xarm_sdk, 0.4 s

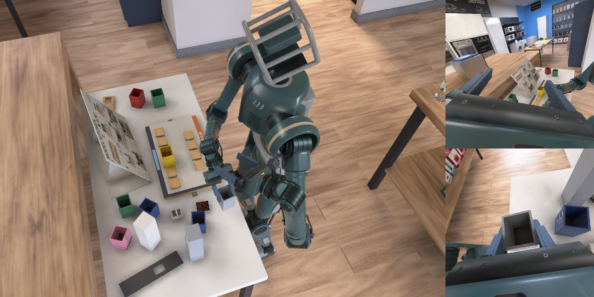R 272 187 125, -11 73 -67, 99 15 0, 53. L 305 288 507, 57 -82 -7, -76 -50 -42, 110. Base. Camera 538 868 1411, -20 -57 -80, -95 31 2
right.set_servo_cartesian([272.3, 186.7, 125.5, -179.7, -47.9, 98.3])
right.set_gripper_position(411)
left.set_servo_cartesian([305.2, 288.5, 506.9, -99.3, -64.5, -136.4])
left.set_gripper_position(850)
base.move(0.0, 0.0, 0.0)

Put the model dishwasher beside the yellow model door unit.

right.set_servo_cartesian([312.3, 102.7, 153.7, -179.7, -47.8, 96.5])
right.set_gripper_position(338)
left.set_servo_cartesian([305.2, 288.2, 507.2, -99.4, -64.5, -136.3])
base.move(0.0, 0.1, 0.0)
